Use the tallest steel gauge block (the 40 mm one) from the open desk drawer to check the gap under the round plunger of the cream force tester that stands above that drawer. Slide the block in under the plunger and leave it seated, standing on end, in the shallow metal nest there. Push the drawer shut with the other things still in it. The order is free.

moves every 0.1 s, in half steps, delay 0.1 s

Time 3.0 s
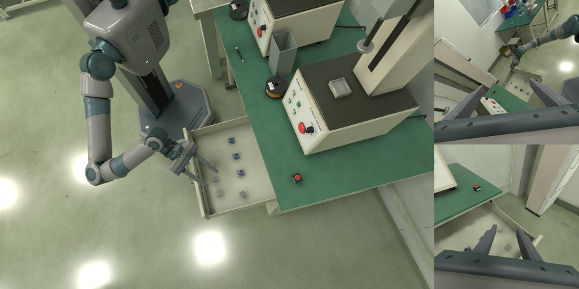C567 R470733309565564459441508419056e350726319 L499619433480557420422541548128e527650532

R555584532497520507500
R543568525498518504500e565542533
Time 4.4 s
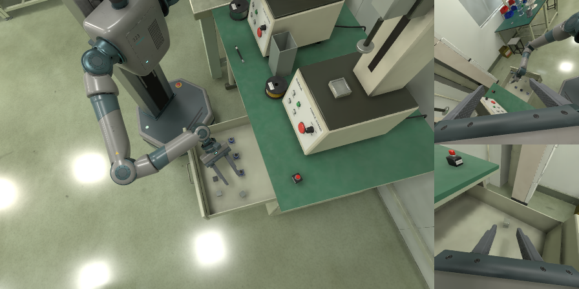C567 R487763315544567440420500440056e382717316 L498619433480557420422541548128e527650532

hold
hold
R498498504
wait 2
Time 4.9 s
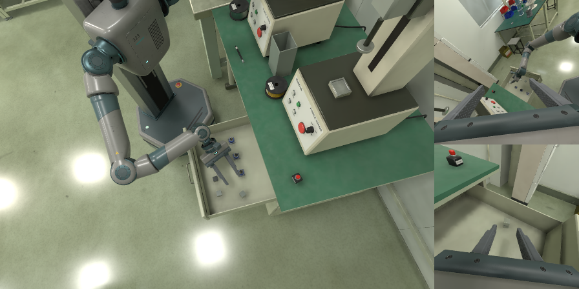C567 R487763315544567440420500440056e382717316 L498619433480557420422541548128e527650532

hold
R505508492
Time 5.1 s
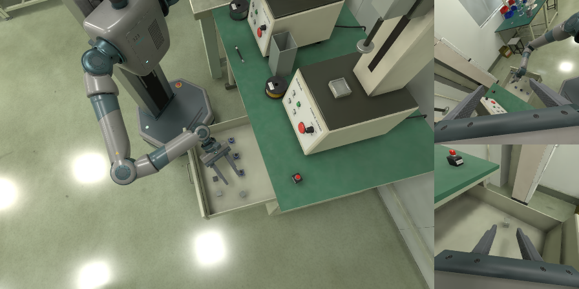C567 R487763315544567440420500440056e382717316 L499619433480557420422541548128e527650532

R513520483e510494501
R524536469500502500500e519490500
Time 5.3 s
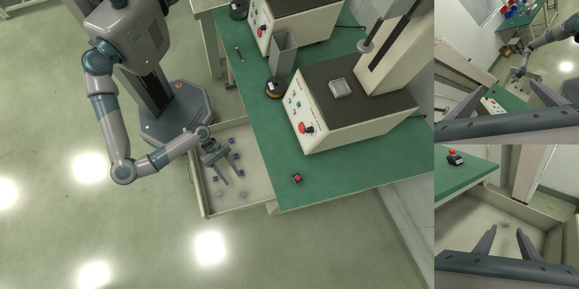C567 R488764315544567440420500440056e382718317 L498619433480557420422541548128e527650532

R532546457500504500500e527490502
R536554451500504500500e531494505
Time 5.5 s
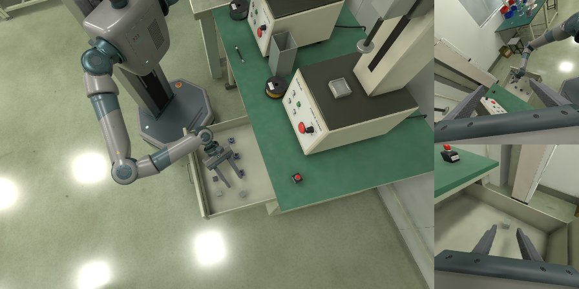C567 R490768312544567440419500441056e383717316 L498619433480557420422541548128e527650533

R536556448e529496506
R531548455e525498506
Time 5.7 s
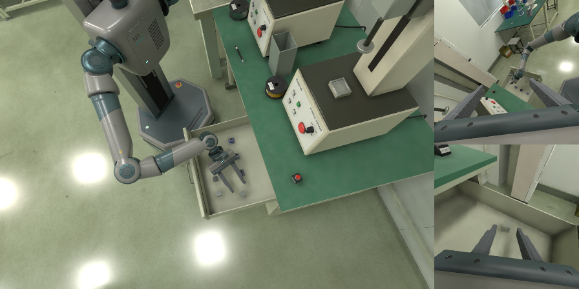C567 R494773307543567439418500442056e386716317 L499619433480557420422541548128e527650533

R525536464e520502506
R517526474e516502507
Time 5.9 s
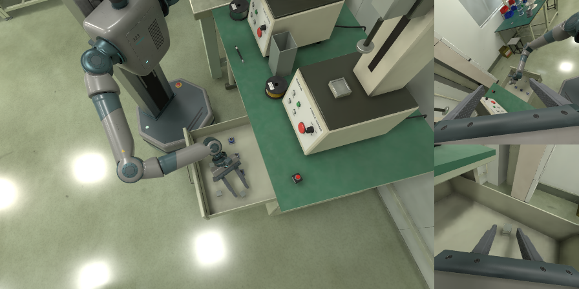C567 R497778303543567439418500442056e389716317 L499619433480557420422541548128e527650533

R512520481e513504506
R507510489e509502504
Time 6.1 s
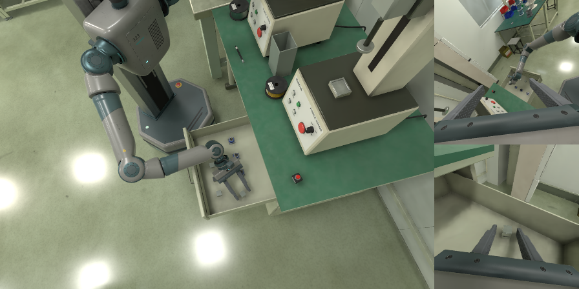C567 R499781300543567439418500442056e390716318 L498619433480557420422541548128e527650532

R502504496
hold
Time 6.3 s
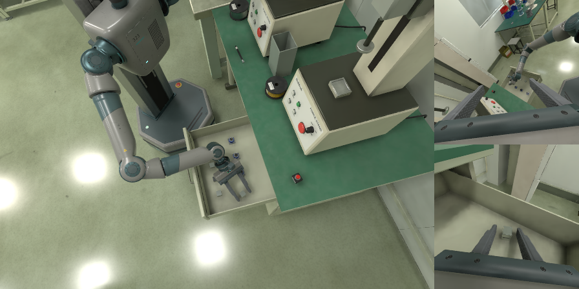C567 R499782299543567439418500442056e391716318 L499619433480557420422541548128e527650533

R497498499500500500460
R498498501500500500460
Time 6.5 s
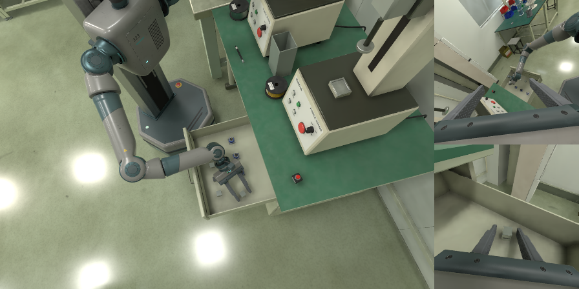C567 R499782299543567439418500442056e391716318 L499619433480557420422541548128e527650532

R498498501500500500460
R498498501500500500490
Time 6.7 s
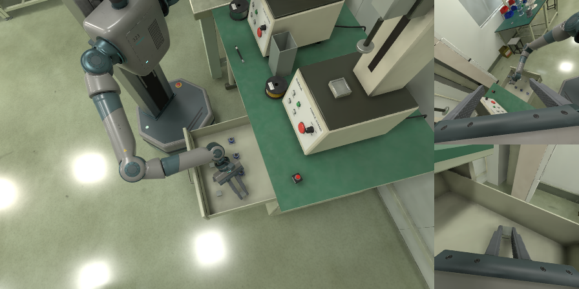C567 R499782299543567439418500442024e390716318 L498619433480557420422541548128e527650532

R498498501500500500490
R498498501500500500490
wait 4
R498482501
R499462503
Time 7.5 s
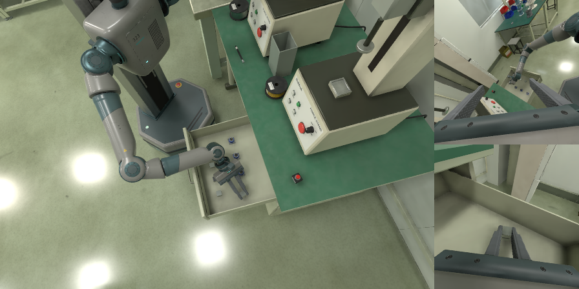C567 R499782299543567439418500442024e390716318 L499619433480557420422541548128e527650532

R504432507500496500500
R510410517501490502500
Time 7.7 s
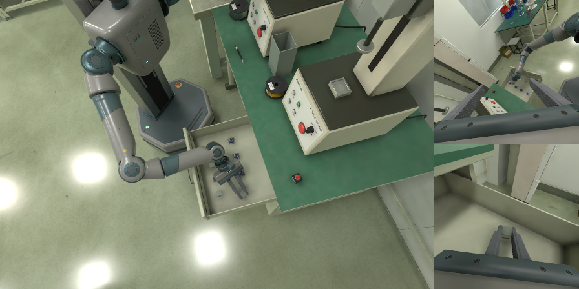C567 R499779299543567439418500442024e390715318 L499619433480557420422541548128e527650532

R519394528502482503500e504444479
R527386537504478502500e509438480
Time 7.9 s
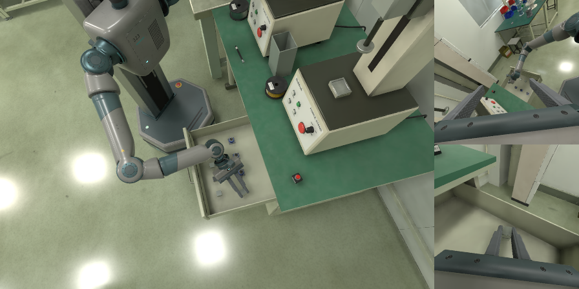C567 R500772301544567441420499440024e390712316 L499619433480557420422541548128e527650532

R533384548504474502500e516438483
R538384552504474502500e522444489
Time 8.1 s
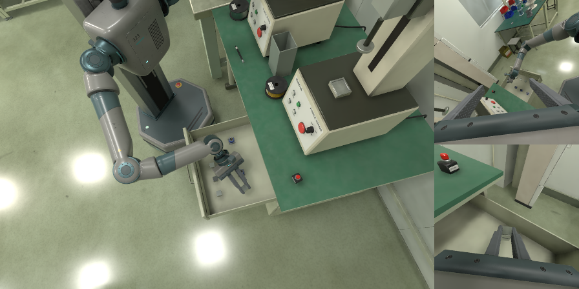C567 R502762304547568445424499435024e390706314 L498619433480557420422541548128e527650533

R540386555502474503500e529446494
R543388556502474503500e533444496
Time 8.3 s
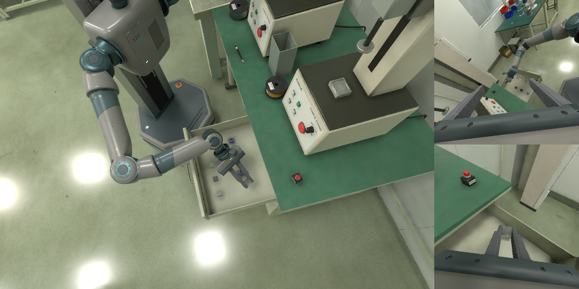C567 R506752308551570449430499429024e392701313 L499619433480557420422541548128e527650533

R547388558501474502500e538444501
R548390560501474502500e543446505
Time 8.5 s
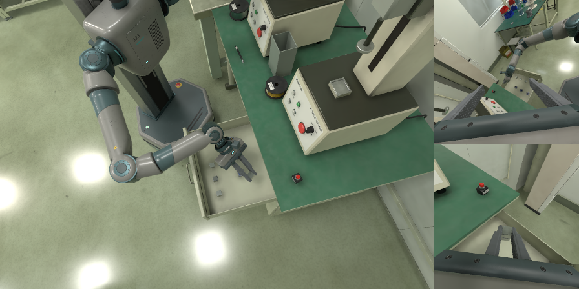C567 R510742313554571454436499423024e394696312 L499619433480557420422541548128e527650533

R549392562503474501500e545446508
R551394561503474501500e543448509
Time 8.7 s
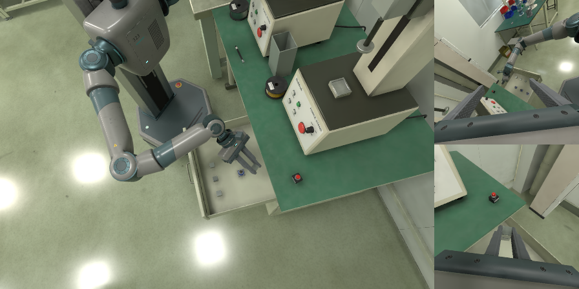C567 R514732319557571459443499418024e398690312 L499619433480557420422541548128e527650533

R552394562502474499500e551448516
R552394562500476500500e554448519
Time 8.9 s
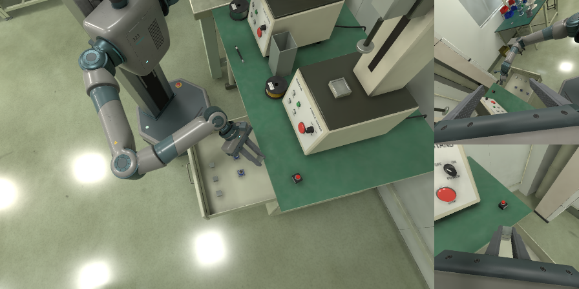C567 R519722324560572465450499414024e402685313 L499619433480557420422541548128e527650533

R553394564499476498500e553450522
R554394563501474497500e551446523
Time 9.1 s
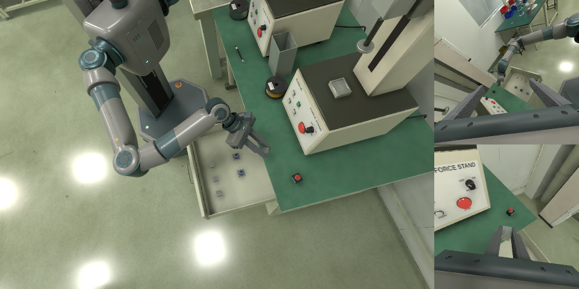C567 R524713330562572470457500410024e406680315 L499619433480557420422541548128e527650533

R554398563501474497500
R557398564501474497500
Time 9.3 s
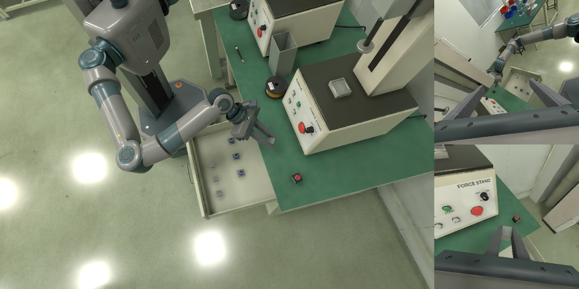C567 R529704335565572475464500407024e411675317 L499619433480557420422541548128e527650533

R561400566501474497500
R564402567500474496500
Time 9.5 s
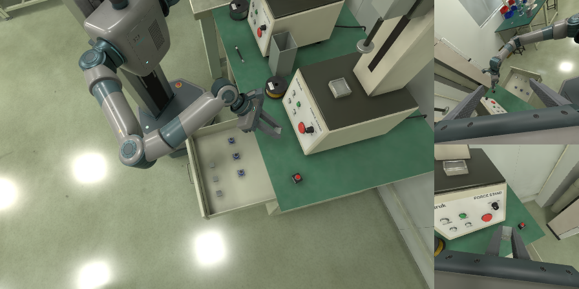C567 R535695341567572480472500404024e416670319 L499619433480557420422541548128e526651532

R567408569500474496500
R572412569499472494500
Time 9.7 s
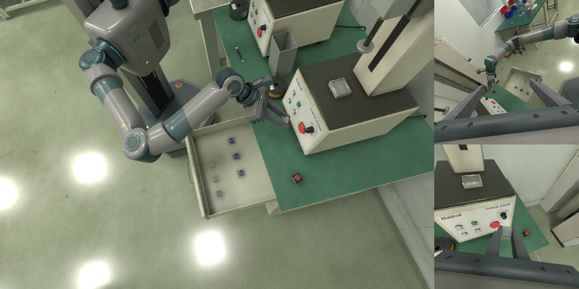C567 R541686347569571486480500402024e421666323 L499619433480557420422541548128e526650532

R577420570499472494500
R583430567499472494500
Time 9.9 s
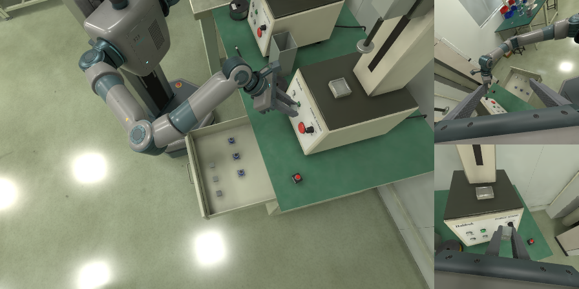C567 R547678354570571492488500401024e427662328 L499619433480557420422541548128e526650532

R580444559500476493500
R574458549500480493500
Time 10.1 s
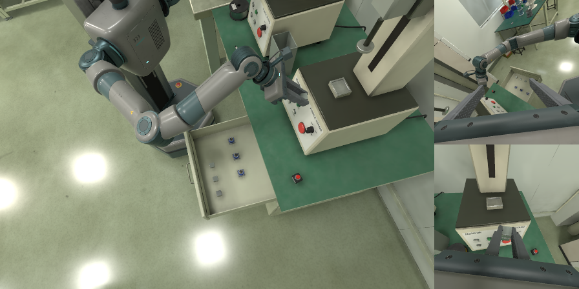C567 R553673358572570497495500400024e433658334 L499619433480557420422541548128e526650532

R557474536499484494500
R541484525499488494500
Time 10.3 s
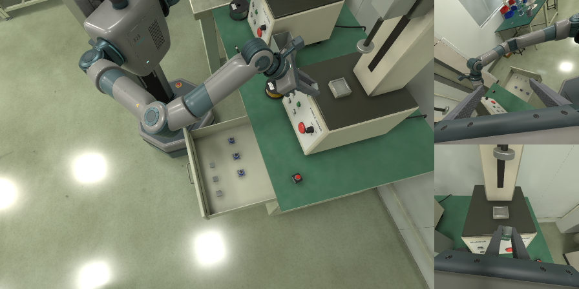C567 R563668365573569504505501400024e439656340 L499619433480557420422541548128e527650532

R519492512
R507494503
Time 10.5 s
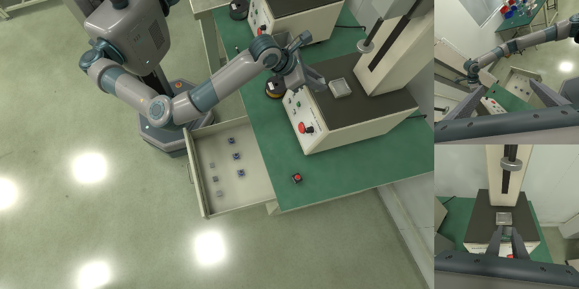C567 R567666368573568507509500400024e442655343 L499619433480556420422541548128e527650532

hold
hold
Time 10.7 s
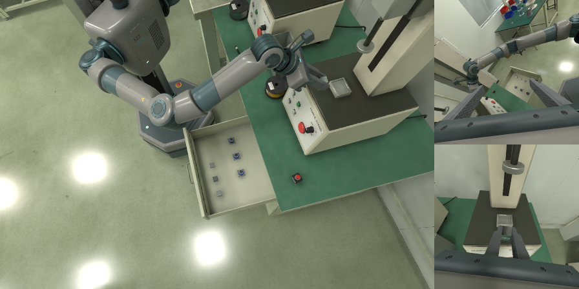C567 R569666368574567507510500401024e443655344 L499619433480556420422541548128e526650532

R496498500
R498498501
R509500504
R527502507
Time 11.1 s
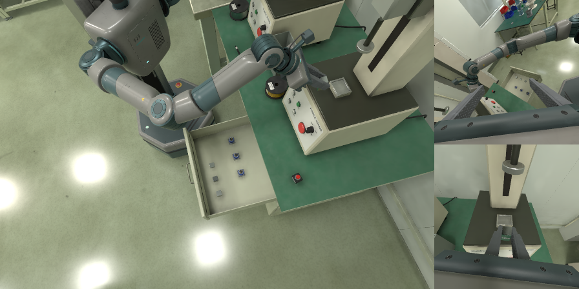C567 R569666368574567507510500400024e443655344 L499619433480556420422541548128e526651532

R548504510
R566508516
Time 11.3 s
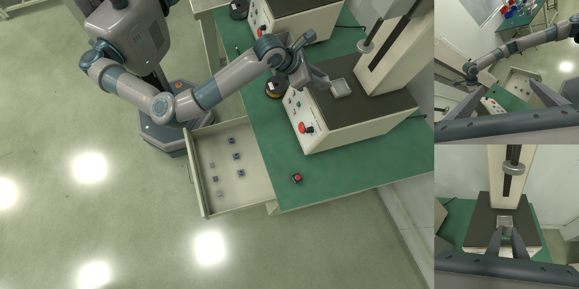C567 R571667369574567507510500401024e444655346 L499619433480556420422541548128e526651532

R573508517
R570510516
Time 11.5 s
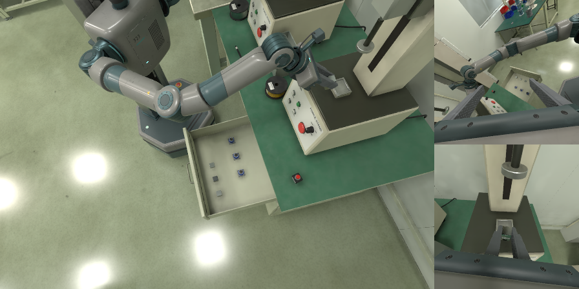C567 R577668370574567508510500401024e449654353 L499619433480557420422541548128e526650532

R550516509499502498500
R527522507
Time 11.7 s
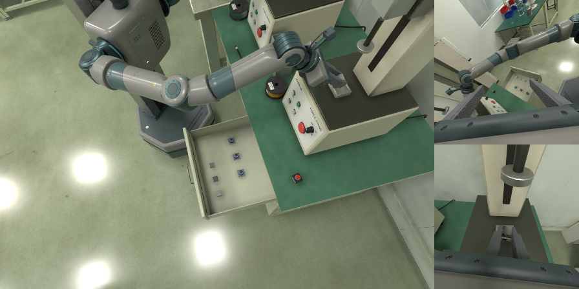C567 R584669371574567508511500401024e454653362 L499619433480556420422541548128e527650532

R509522499
R500520500
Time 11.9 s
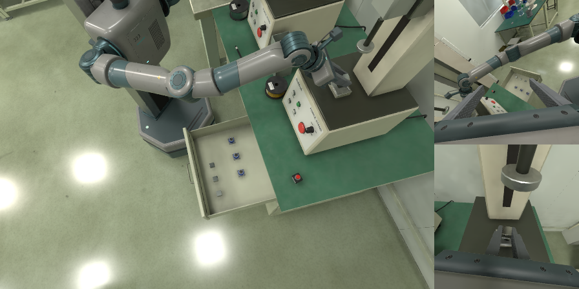C567 R587670372574567508510500401024e456653367 L499619433480556420422541548128e527650532

R496512500
R496504500500500500526
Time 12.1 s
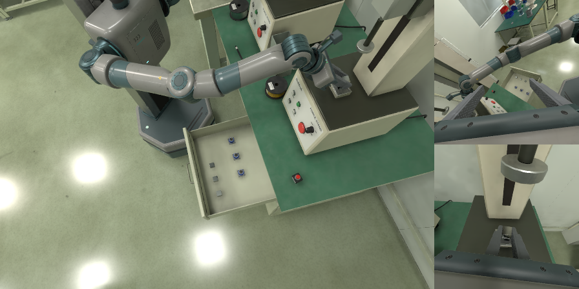C567 R588673372574567507510500400024e457654367 L499619433480557420422541548128e527650532

hold
hold
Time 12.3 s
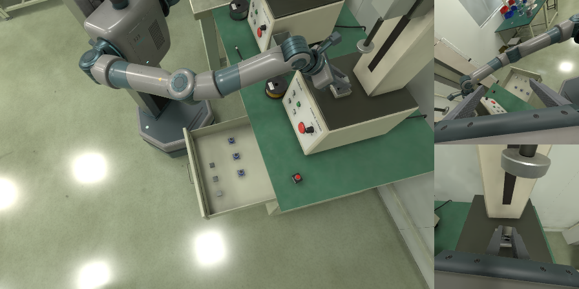C567 R588674372574567507510500400028e457655366 L499619433480556420422541548128e527650532

hold
R496498500
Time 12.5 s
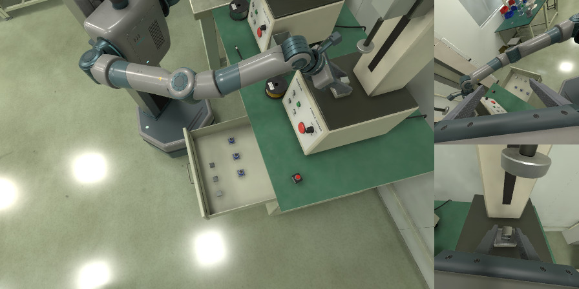C567 R588674372574567507510500400050e457654367 L499619433480556420422541548128e526650532

hold
hold
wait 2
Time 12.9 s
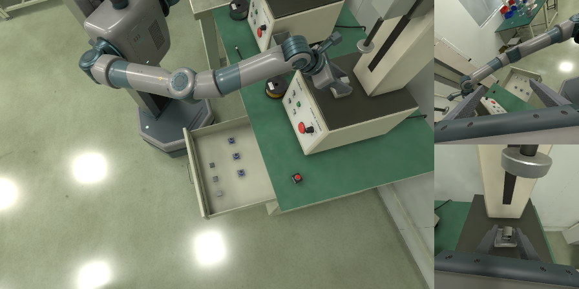C567 R588674372574567507510500400050e457654367 L499619433480556420422541548128e527650532

hold
R492496498
hold
R492498498
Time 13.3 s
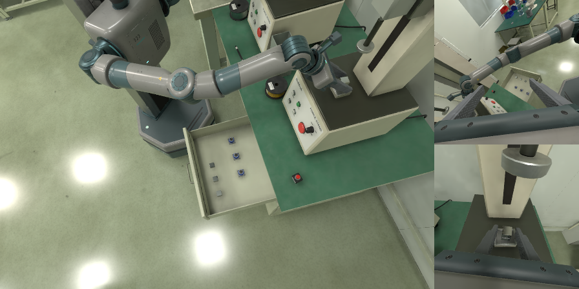C567 R588674372574567507510500400050e457654367 L499619433480556420422541548128e527650532

hold
R495498499
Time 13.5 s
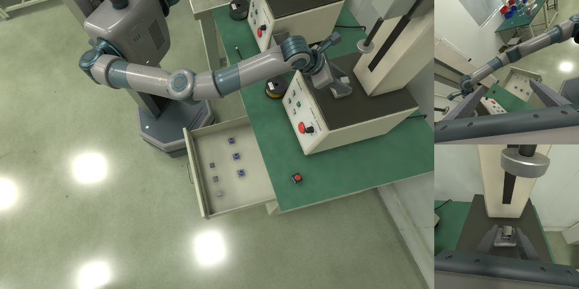C567 R588674372574567507510500400050e456654366 L499619433480556420422541548128e527650532

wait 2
R485490498
R468482494
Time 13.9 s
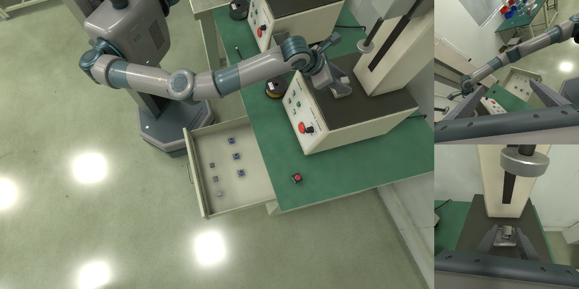C567 R588674372574567507510500400050e456655366 L499619433480556420422541548128e527650532

R445472486
R424466478
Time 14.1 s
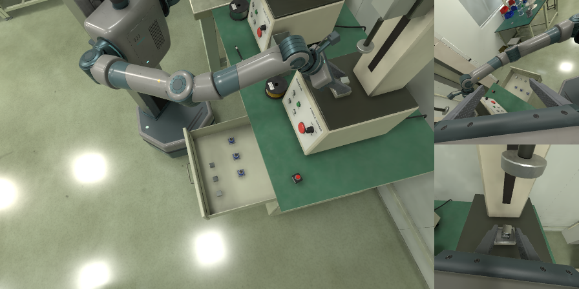C567 R586673372574567507510500400050e455655363 L499619433480556420422541548128e527650532

R406472468501500502500
R391488458501502506500
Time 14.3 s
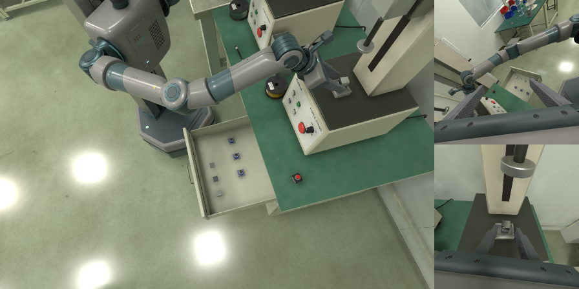C567 R582671370574567507509499400050e450655355 L499619433480556420422541548128e527650532

R383506449
R381518446502502508500
